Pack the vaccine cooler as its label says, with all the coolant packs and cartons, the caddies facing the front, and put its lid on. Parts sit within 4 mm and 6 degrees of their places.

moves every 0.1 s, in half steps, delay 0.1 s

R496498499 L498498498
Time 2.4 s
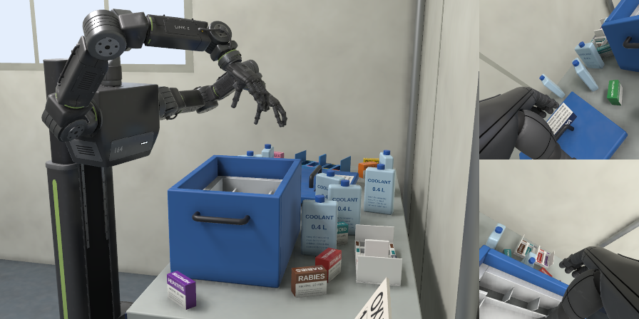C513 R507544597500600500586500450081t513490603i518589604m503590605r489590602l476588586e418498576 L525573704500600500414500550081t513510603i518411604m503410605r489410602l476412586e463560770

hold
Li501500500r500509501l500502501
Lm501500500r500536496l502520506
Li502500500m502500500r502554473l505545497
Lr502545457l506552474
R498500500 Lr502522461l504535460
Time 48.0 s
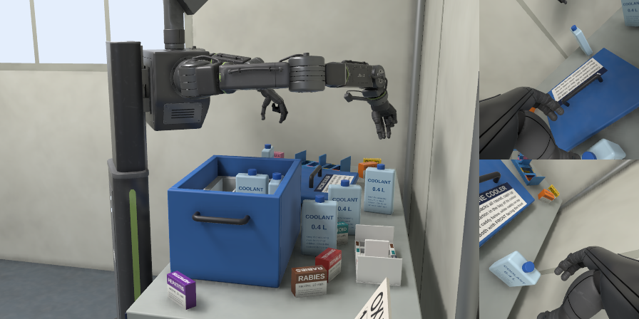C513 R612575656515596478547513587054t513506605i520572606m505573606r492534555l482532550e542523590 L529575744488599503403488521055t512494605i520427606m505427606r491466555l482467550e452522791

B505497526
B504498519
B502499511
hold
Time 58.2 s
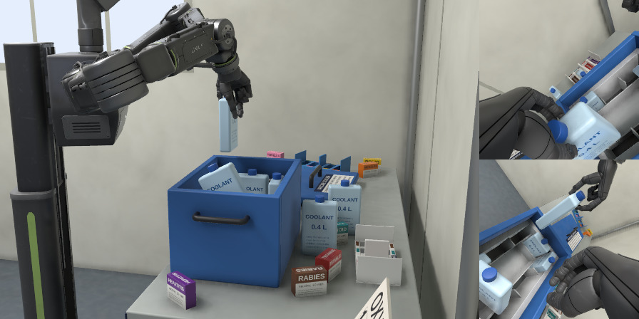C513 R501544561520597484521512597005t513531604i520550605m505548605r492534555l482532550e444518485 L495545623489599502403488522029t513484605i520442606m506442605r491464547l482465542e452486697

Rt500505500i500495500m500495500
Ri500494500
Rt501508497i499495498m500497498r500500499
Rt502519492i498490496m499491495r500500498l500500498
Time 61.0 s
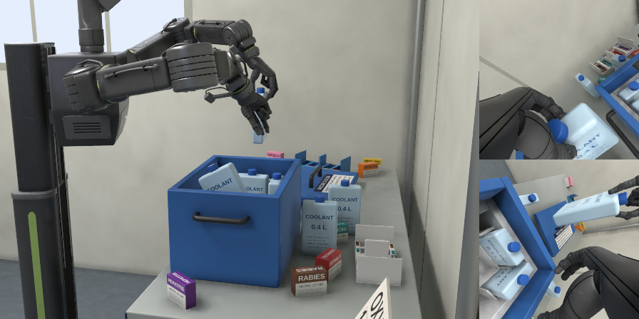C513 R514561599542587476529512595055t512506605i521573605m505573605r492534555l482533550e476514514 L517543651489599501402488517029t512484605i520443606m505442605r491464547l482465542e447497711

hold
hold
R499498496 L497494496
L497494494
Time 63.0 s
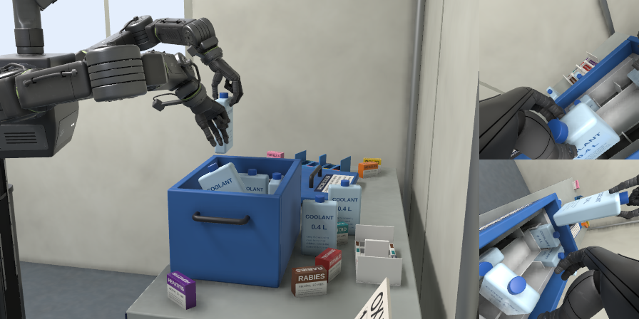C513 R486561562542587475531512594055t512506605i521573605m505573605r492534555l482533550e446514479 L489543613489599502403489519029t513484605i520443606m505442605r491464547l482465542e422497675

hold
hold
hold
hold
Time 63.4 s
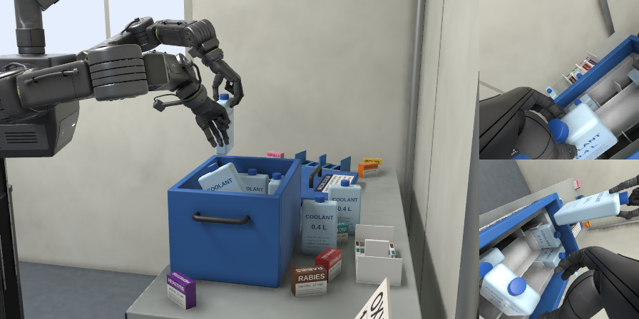C513 R487562563541587474531513594055t512506605i521573605m505573605r492534555l482533550e446514479 L490544615488599501403488519029t513484605i520443606m505442605r491464547l482465542e422497676

hold
hold
hold
R497516496 L498496500
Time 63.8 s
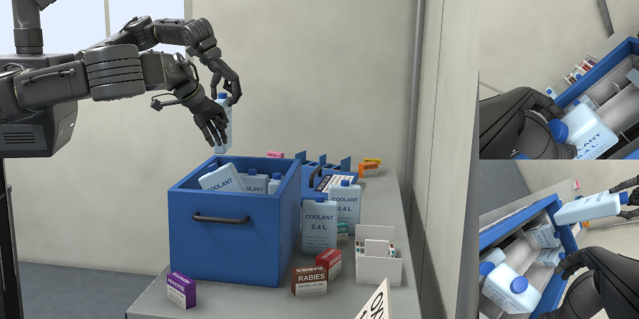C513 R486561563542587475531513594055t512506605i521573605m505573605r492534555l482533550e446514479 L489543614489599502403488519029t513484605i520443606m505442605r491464547l482465542e422497676

R494532491
R494550489
R495560493
R497566496
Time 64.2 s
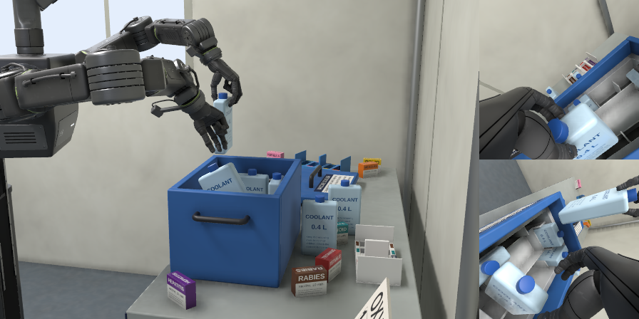C513 R486567561542587474531513594055t512506605i521573605m505573605r492534555l482533550e446518478 L489543614489599502403488519029t513484605i520443606m505442605r491464547l482465542e422496676

R498564500t500502500i499496501m500497500
R498556500t500504500i499494501m500495500
R496546501i499494500m500495500
R496528499t500504500m500495500
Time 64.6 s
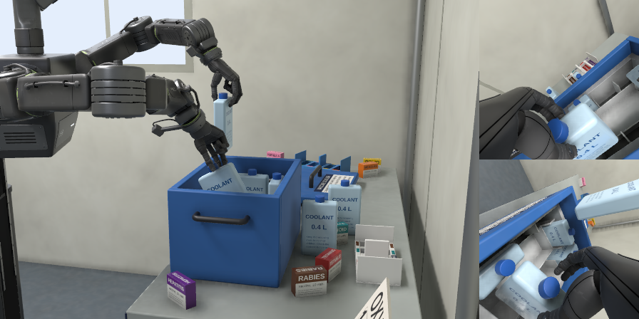C513 R486577561542587474531513594051t513507605i520570606m505571605r492534555l482533550e447523478 L489543614488599502403488519029t513484605i520443606m505442605r491464547l482465542e422497676

Rt500504500
Rt500506499i500497499m500497499
Rt500501500i500498500m500498500
Rt500504500i500495500m500495500
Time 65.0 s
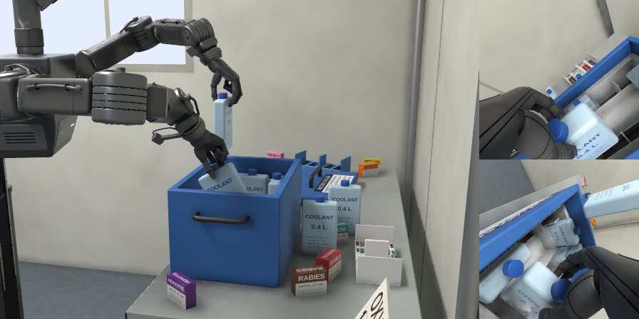C513 R486581561542587475531513594041t513512605i520566605m505566605r492534555l482533550e447525478 L489543614489599502403488519029t513484605i520443606m505442605r491464547l482465542e422496676

Rt500504500
Ri500496500m500495500
Rt500504500i500496500m500495500
Rt500499500i500498500m500499500
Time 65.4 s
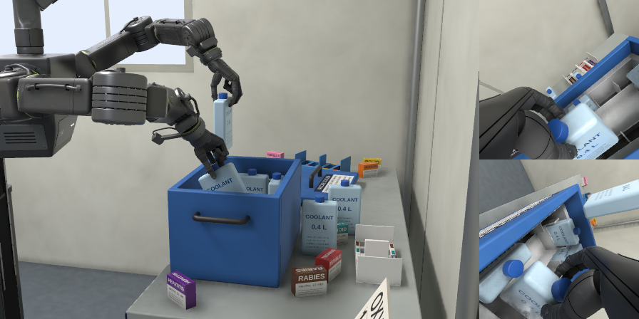C513 R486581561542587475531513594033t513516604i520561605m505561605r492534555l482533550e447525478 L489543614488599502403488519029t513484605i520443606m505442605r491464547l482465542e422497676

Rt501510498i500497499m500496498r500500499
Rt502521495i499493498m500492497r500500497l500500498
Rt503528491i499489497m500488495
Rt503526492i499488497l501500498
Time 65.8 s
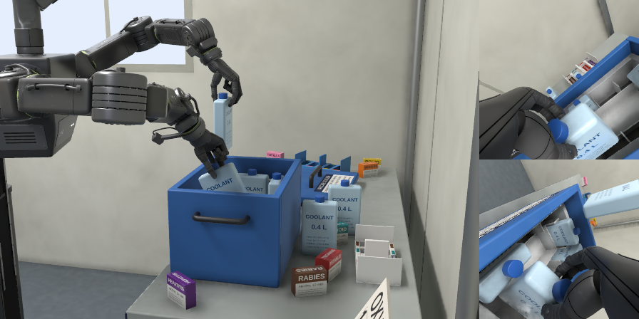C513 R486581561542587475531513594030t512518604i519560605m505560605r492534554l482533549e447525478 L489543614488599502403488519029t513484605i520443606m505442605r491464547l482465542e422497676

Ri499487497m500486495r500500498l501500498
Rr500500498
Rr499500498l500500498
Rr499500498l500500498
R498498498 L498498498
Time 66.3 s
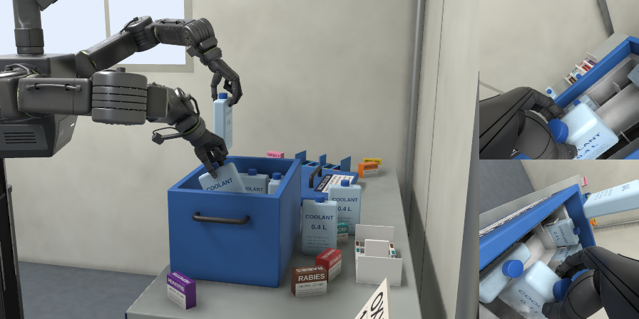C513 R486581561542587475531513594029t512518604i520560605m506560605r492534551l482533546e447525478 L489543614488599502403488519029t513484605i520443606m505442605r491464547l482465542e422496676

R507488497504500509500t503526492r500501498l500500498 L501512496
R519476492508500519500e498480500 L503528493498502498500
R532460488509500529500e495468497 L504544491498504498500
R540450484512500532500 L503554493495504497500
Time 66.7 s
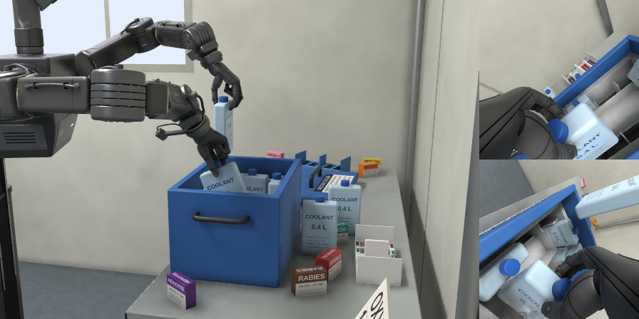C513 R488579561535591476530513595029t513519604i520560605m506560605r492535549l482533544e447524478 L490546613489599501403489520029t513484605i520443606m505442605r491464547l482465542e422497676

R541440482513500536500r500501499l500501499 L499568496498504498500
R539430482515500536500 L498578498e515532503
R531422482514500534500 L494584501e516532501
R523418479511500528500 L492582501e514532501
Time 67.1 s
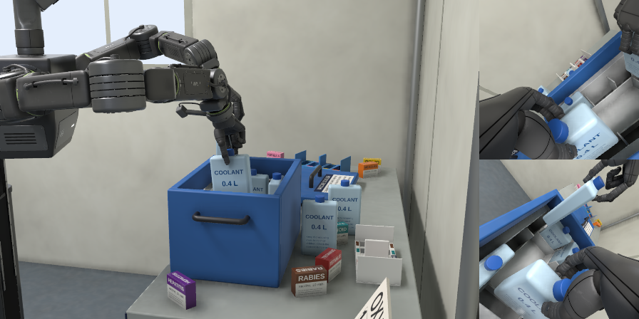C513 R495569558515598483527512596029t514519604i520560605m506560605r492536548l482534543e446519478 L491559613490599500403490522029t513484605i520443606m505442605r491464547l482465542e424503677

R508418478508500523500 L489574506e509532504
R494418479505500515500 L485566509e505528505
R482424481504500509500 L489564508
R477430484 L492568501
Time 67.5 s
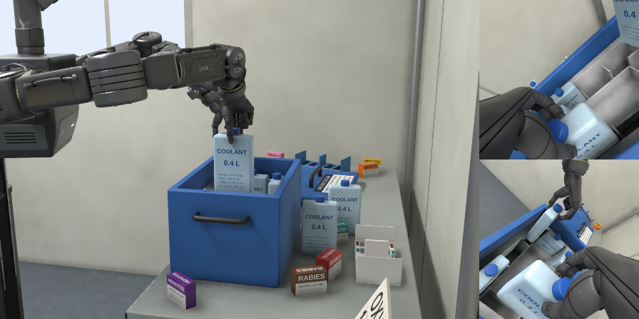C513 R496554554501599489525511596029t513519604i520560605m506560605r492536548l482534543e446515478 L489574614490599500403490522029t513484605i520443606m505442605r491464547l482465542e426509678

R479446488 L498576498
R486462490 L500584498
R491478496 L500586500e520542488
L500580500e518540488
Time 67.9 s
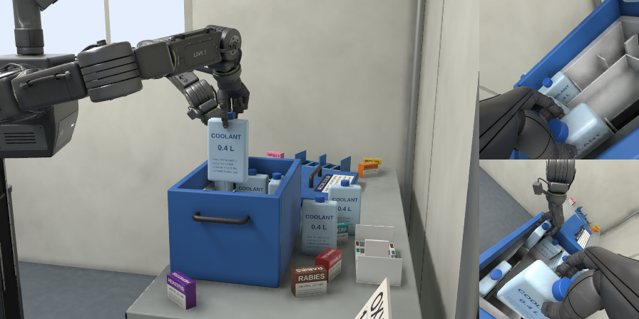C513 R494547552500599489525511596029t513519604i520560605m506560605r492536548l482534543e444513477 L490589614489599500403490522029t513484605i520443606m505442605r491464547l482465542e429517677

L498562500e514530489
L496542499
hold
L498506500
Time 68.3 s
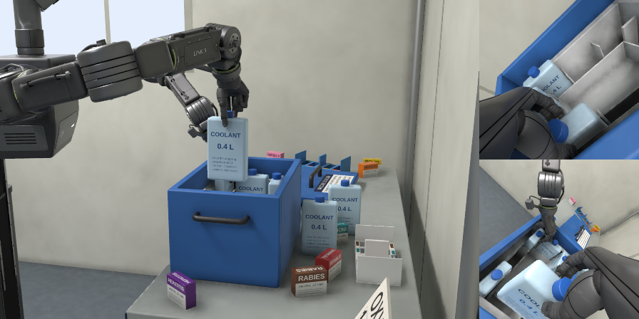C513 R494547552500599489525511596029t513519604i520560605m506560605r492536548l482534543e444513477 L490598614489599500403490522029t513484605i520443606m505442605r491464547l482465542e431521675

hold
hold
hold
hold
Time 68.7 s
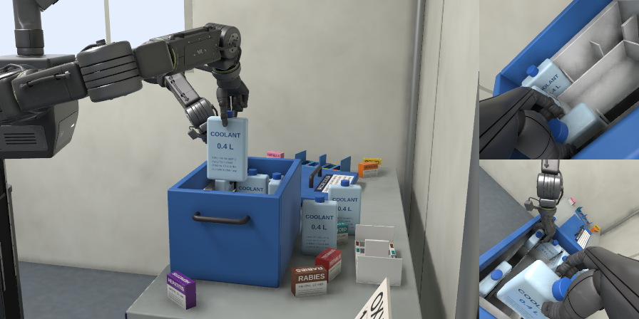C513 R494547552500599489525511596029t513519604i520560605m506560605r492536548l482534543e444513477 L490599614490599500403490522029t513484605i520443606m505442605r491464547l482465542e431521675

hold
hold
R496496501
hold
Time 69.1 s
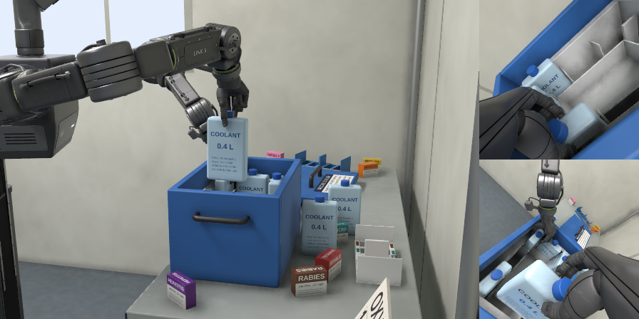C513 R494547552500599489525511596029t513519604i520560605m506560605r492536548l482534543e444513477 L490599614490599500403490522029t513484605i520443606m505442605r491464547l482465542e431521675

hold
R497518505499496496500 Lt501486497i499507498m499507497
R499542506501492494500 Lt500501500i500501500m500501500
R499566506e506526499 Li500499500m500499500
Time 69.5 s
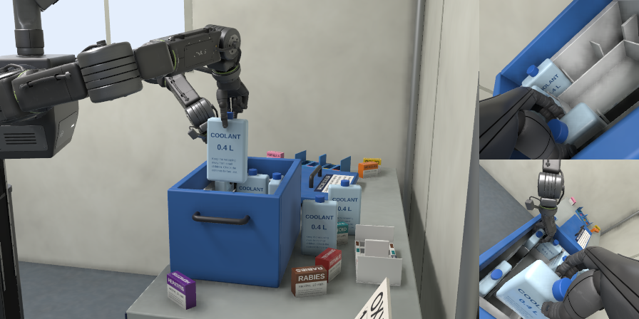C513 R494549553502599489524511596029t513519604i520560605m506560605r492536548l482534543e444513477 L490599614490599500403490522029t513484605i520442606m505442605r491464547l482465542e431521675

R498580502e503530495 L498492500t500501500i500498500m500498500
R496586499 L496474499t500501500i500497500m500498500
R495584495 L496454501t500502500i500497500m500497500
R494574491 L496424501t500504500i500494500m500494500r500502502l500501503
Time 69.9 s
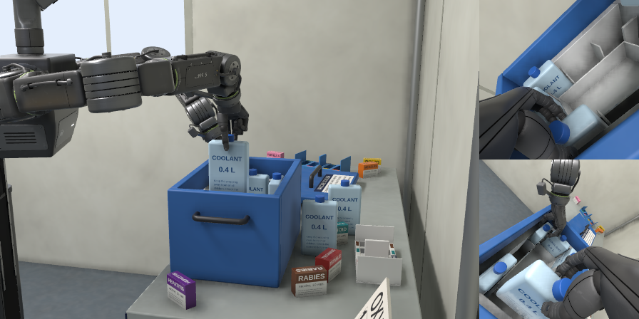C513 R494565553503599489522510597029t514519604i520560605m506560605r492536548l482534543e444520475 L490595614490599500403490522035t512487605i520439606m505439605r491464547l482465542e430519676

R494564489 L499404506t500501500i500496500m500496500r501502503
R494564491 L505404536500502500500t500504500i500492500m500492500r500501505l501502505
R495568497 L511422569500504502500t500506499i500492499m500492500r500500503l500500503e458468534
R496578501 L517450601500506502500r500500502l500500503e451486542
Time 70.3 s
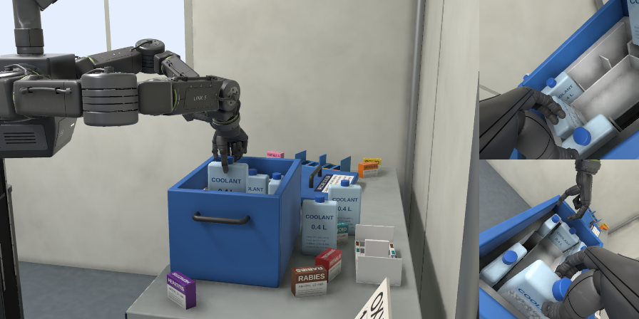C513 R493578551503599490522509597029t514519604i520560605m506560605r492536548l482534543e444526474 L491580619490599500403490523047t512491605i520431606m505431605r491466552l482467547e425513680

R497584505e508532511 L522474616502508502500t500503500r500500502e453502541
R498586502e508534513 L523494624502508500500e456514539
R498580502e508530513 L523504624502508500500r500500502l501500501
R498562502 L523516624502508500500r500500502
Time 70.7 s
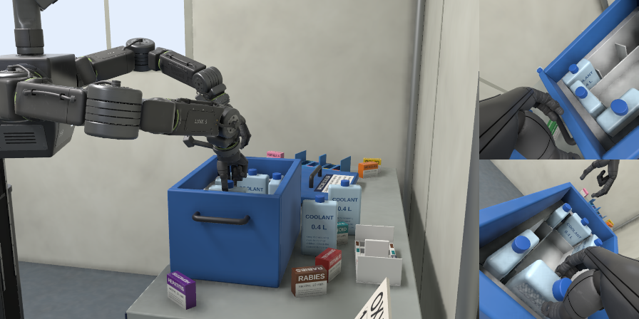C513 R494591552503599489522510597029t514519604i520560605m506560605r492536548l482534543e445530475 L494577637489599501404489527054t512494604i520428605m505428605r491466553l481466548e418513686

R498540500 L520526620502508502500
R498518500 L519544610504508501500l500501501
R496506501 L515560593504508499500
L510566565
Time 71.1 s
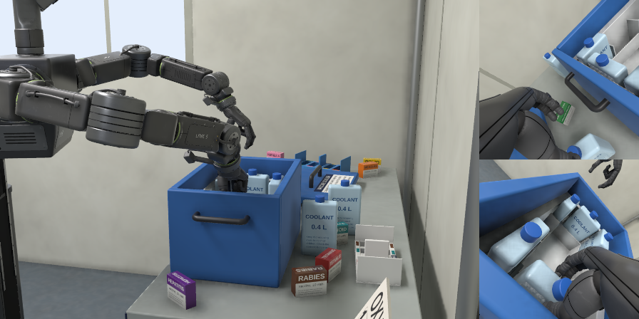C513 R494599552503599489522510597029t514519604i520560605m506560605r492536548l482534543e445534476 L498583658488599503406488531054t512494605i520428605m505428605r492466555l482467549e413518690

L505560538502504500500
L501538516
hold
hold
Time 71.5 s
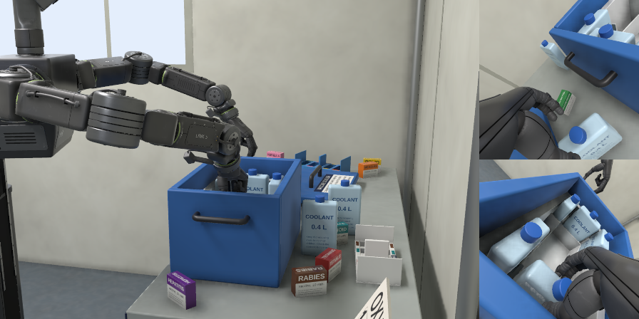C513 R494599552503599489522510597029t514519604i520560605m506560605r492536548l482534543e446534476 L499592665488599504407488534054t512494605i520428605m505428605r492466555l482467550e414524690

hold
R498498498t501519495i499490498m499490497 L499518496e509504494
Rt500507499i500497499m499496499 L499538496e518508488
R498496498t500499500i500501500m500501500 L499556496502502498500
R498492500t500499500 L498562498t500498500i500504500m500503500
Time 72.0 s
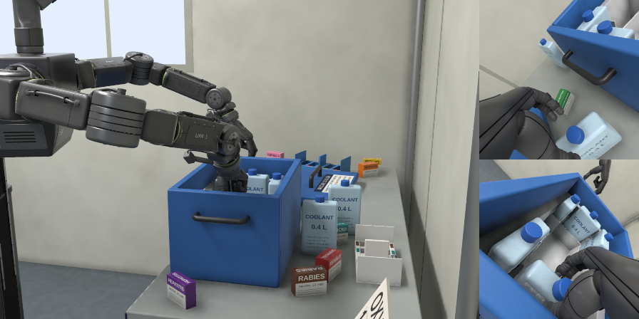C513 R493599552503599489522510597030t513518605i520560605m506560605r492536548l482534543e446534476 L499597664488599504407488534054t512494605i520428605m505428605r492466555l482467550e416525689

R498474500t500499500i500502500m501502500 L498558498t500496500i500506500m500505500
R498452498t500498500i500502500m500502500 L498548498500500500500i500506500
R498424498t500495500i500505500m500504500r500500501l500500501 L498530498t500496500i500505500m500505500
R497402496502500500500t500497500i500503500m499503500r500498503l501498502 Lt500496500i500505501m500505500
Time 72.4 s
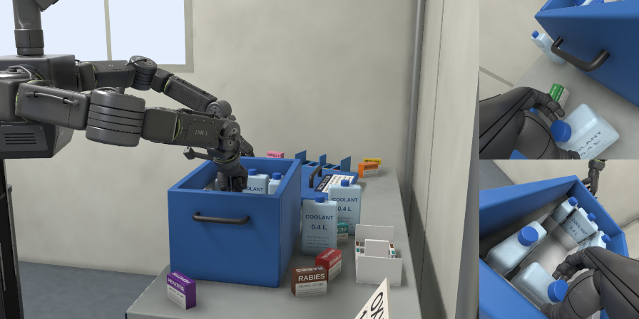C513 R493594552503599489522510597035t513516605i520563605m506563605r492536548l482534543e445531475 L500606664489599504407488534045t512491605i520433605m505432605r492466555l482467550e417529688

R493396495513496504500t499493500i500508500m499507500r500498505l500499504e489468484 L498502498t500496500i500505500m500505500
R488402492526494509500t499493500i500508500m499508500e481482475 Lt500496500i500504500m500505500
R477414486535490512500i500506500l500500502e473496464 Lt500496500i500505500m500505500
R466424480539490515500r500500502l500500501 Lt500496500i499500500m500505500
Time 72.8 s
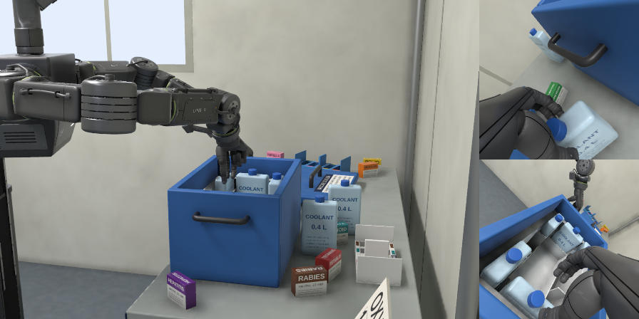C513 R493578552502600496520504598047t513509605i520570605m505569605r492534552l482533546e443527473 L500607664489599504407488534037t512487605i520438605m505437605r492466555l482467550e418529688

R450442475541490515500l500500501 Lt500495500m500505500
R438460471542490517500r500500502l500500501 Lt501495499i499503499m500501499
R431488468542490517500l501500501 Lt501485497i499508499m500506498r500500499l501500499
R433510470539490515500r500500502l501500502 Lt502476493i499513497m500511495r500500498l501500498
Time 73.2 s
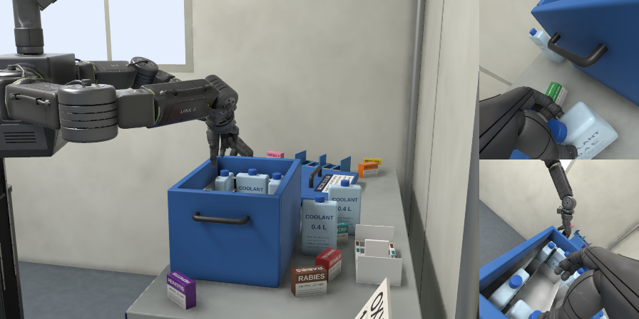C513 R484567548491597522515479597054t512506605i520572605m505573605r492534554l482533548e433531462 L500608664489599504407488534032t512484605i519439605m505440605r492466555l482467550e418529688

R451528477533492514500 Lt502474492i499514497m500513495
R469534485525494512500 Lt503474492i499515496m499515495r500500498l501500498
R485526495516496507500 Lr500500498l501500498
R493514497 Lm499514495r500500498
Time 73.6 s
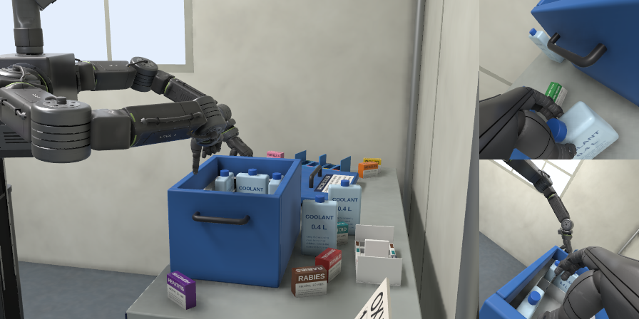C513 R476571545482590539513463592054t512506605i520572605m505573605r492534556l482533550e427537458 L499608664489599504407488534029t512482604i520441605m505441605r492466553l483467548e418529688

Lr500500498l500500498
hold
Lt503473491r500500498l500500498
L498494498
L498470498
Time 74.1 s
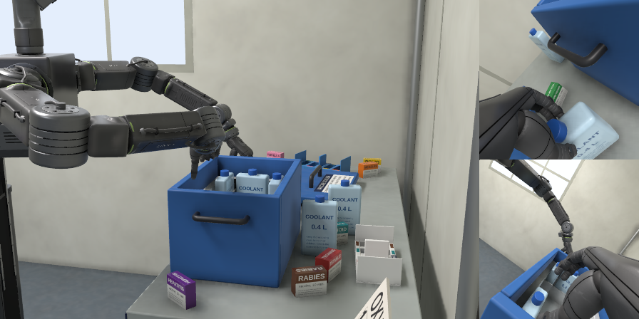C513 R475572545481589541512461591054t512506605i520572605m505573605r492534556l482533550e427537458 L500608664489599504407488534029t512483605i520441605m505441605r492466550l482467545e418529688

L498440500r500499498l500499499
L498402500500498500500
L496374499500496500500
L498358498
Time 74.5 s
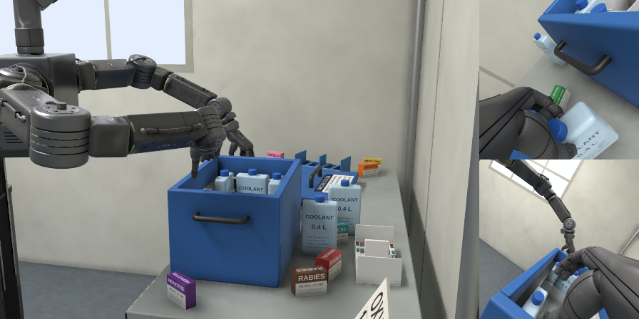C513 R476572545481589541512461591054t512506605i520572605m505573605r492534556l482533550e427537458 L500600664489599504407488534029t513482604i520441605m505441605r492466548l482466544e416526689

R498500498 L498354498500496500500e483448505
L499354492e486448501
L495356485500496500500e491446496
L492358469e496448491
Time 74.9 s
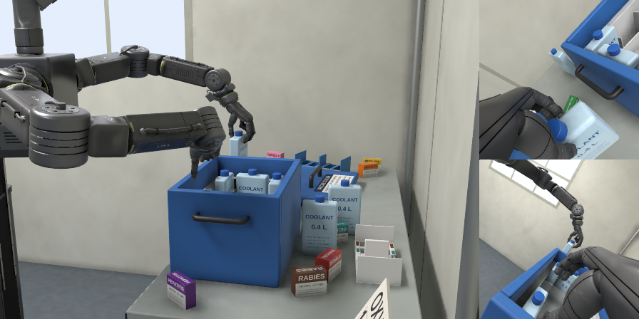C513 R475572545481589541512461591054t512506605i520572605m505573605r492534556l482533550e427537458 L500576664489599504406488532029t513482604i520441605m505441605r492465548l482466544e412518691

L487364454500496500500e501446486
L483376432
L477394411500498500500
L473418391500498500500
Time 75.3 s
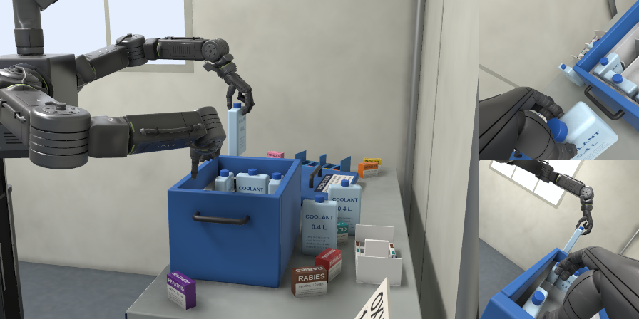C513 R475572545481589541512461591054t512506605i520572605m505573605r492534556l482533550e427538458 L498551655489599504405489530029t513482604i520441605m505441605r492465548l482466544e411507688

L469438378500496500500e524452465
L467458370e529454460
L467474368500496500500e532456455
L467486366e539462448
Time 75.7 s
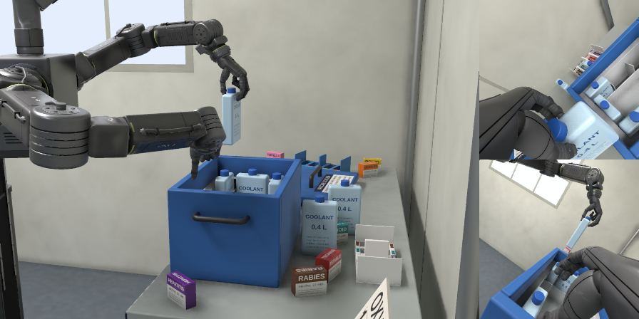C513 R475572545481589541512461591054t512506605i520572605m505573605r492534556l482533550e427538458 L493541634489599504405488528029t513482604i520441605m505441605r492465548l482466544e415499682

L466492364498496500500e542462441
L466496364e544462433
L466496364e545464426
L467500366500498500500e546466420
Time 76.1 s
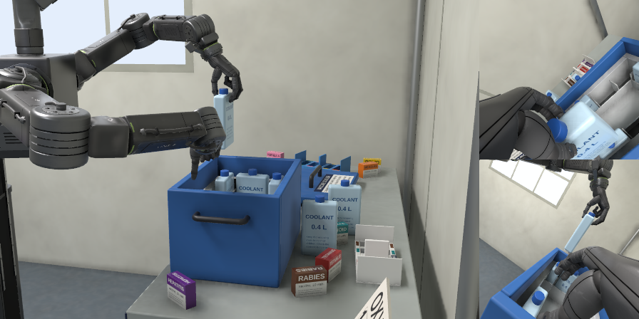C513 R475572545481589541512461591054t512506605i520572605m505573605r492534556l482533550e427538458 L489540613489599504404488526029t513482604i520441605m505441605r492465548l482466544e421493675

L468506374500496500500e544472419
L474524407e535486436
L484538446e525502461
L492532479e515508485
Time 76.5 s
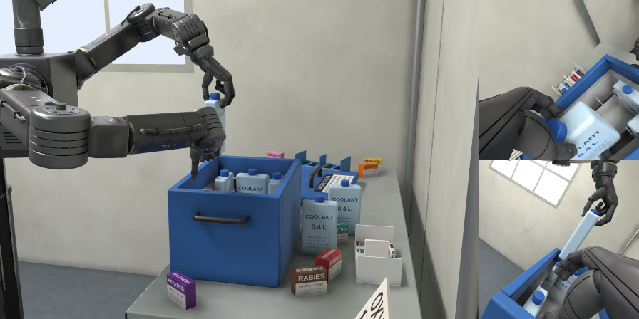C513 R475572544481589541512461591054t512506605i520572605m505573605r492534556l482533550e427538458 L484543590489599504404488524029t513482604i520441605m505441605r492465548l482466544e429488660

L495516497498500498500e507506497
Lt501474491r500499499l500499499
hold
hold
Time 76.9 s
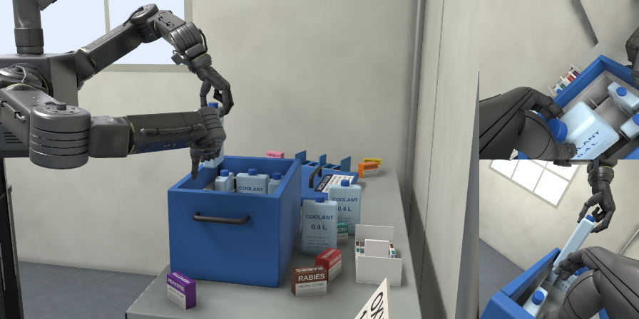C513 R475572545481589541512461591054t512506605i520572605m505573605r492534556l482533550e427537458 L483547588489599503404489524029t513482604i520441605m505441605r492465548l482466543e430489660

hold
hold
L499496504
hold
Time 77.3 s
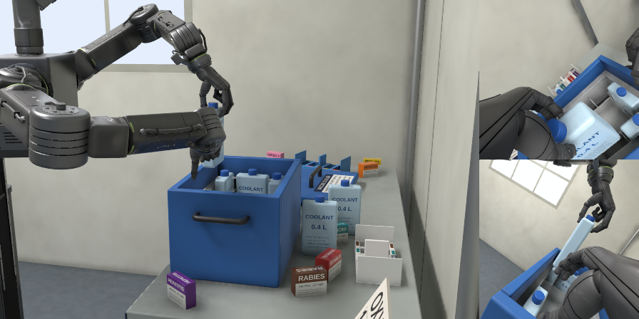C513 R475572545481589541512461591054t512506605i520572605m505573605r492534556l482533550e427537458 L484547588489599503404489524029t512482604i520441605m505441605r492464547l482465543e430489660

L499496504
hold
hold
hold
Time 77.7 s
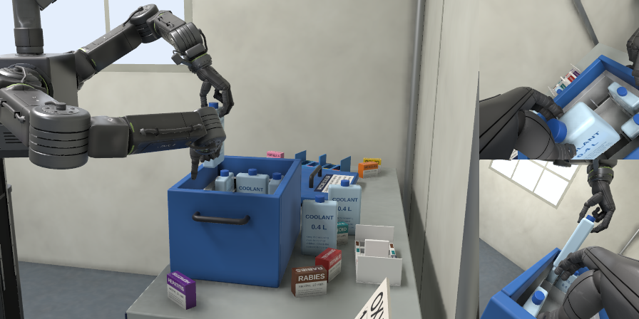C513 R475572545481589541512461591054t512506605i520572605m505573605r492534556l482533550e427537458 L484547589489599503403489524029t512482604i520441605m505441605r492464547l482465543e430489660

L500520500500498500500
L502546500500496498500t503474492r499499500
L502570500
L500582500e521530492
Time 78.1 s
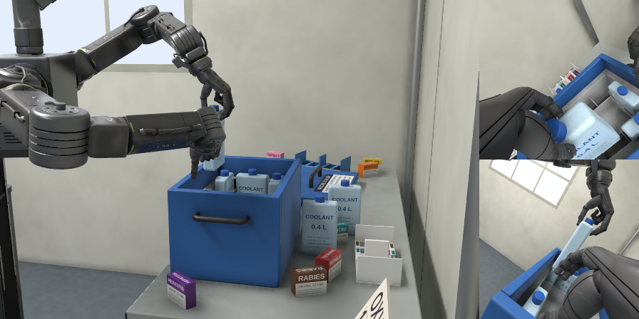C513 R475572545481589541512461591054t512506605i520572605m505573605r492534556l482533550e427537458 L484550589489599503403489523029t512482604i520441605m505441605r492464547l482465543e431490659

L496586501e521532492
L493584503
L487574505
L485564505
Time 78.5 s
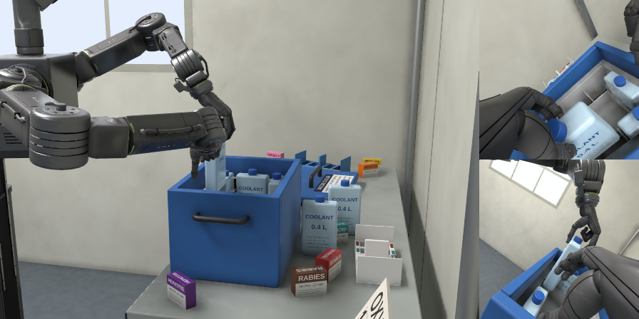C513 R475572545481589541512461591054t512506605i520572605m505573605r492534556l482533550e427538458 L484565588490599503403490522029t512483604i520441605m505441605r491464547l482465543e435496658

L489564504
L493568503e519536492
L496578501e522542488
L498584500e524548485
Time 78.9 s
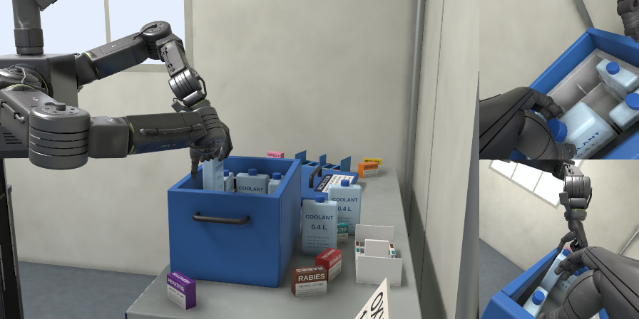C513 R475572545481589541512461591054t512506605i520572605m505573605r492534556l482533550e427538458 L483579589490599503403490522029t512483604i520441605m505441605r491464547l482465543e438504658

L500586500e524556485
L500580502e520550486
L500562502
L498540500
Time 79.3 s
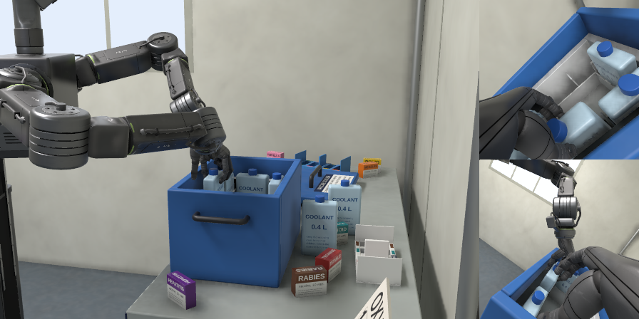C513 R475572545481589541512461591054t512506605i520572605m505573605r492534556l482533550e427538458 L483593589490599503403489522029t512483604i520441605m505441605r491464547l482465543e441511656

L498520500
hold
hold
hold
